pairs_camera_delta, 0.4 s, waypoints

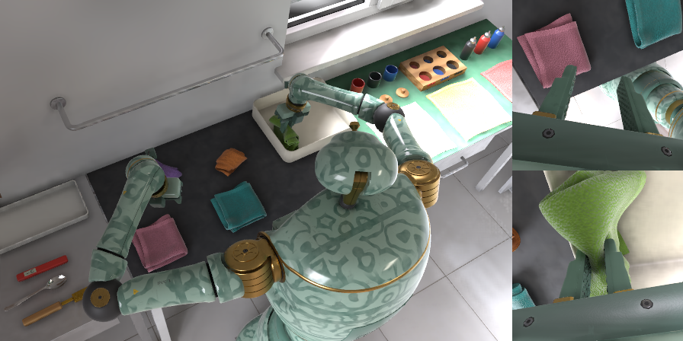R 105 -150 1741, -20 56 80, 86 -30 42, 15. L -238 78 1345, 10 33 94, 99 1 -11, 45. Base. Camera 1451, 6 -56 -83

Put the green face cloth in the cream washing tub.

R: position x=+28 y=+3 z=+34 rotation rx=-9.4 ry=-13.7 rz=+7.6 grip=-7 | L: position x=+0 y=+0 z=+0 | base forward=+0 left=+0 turn_left=+0.0
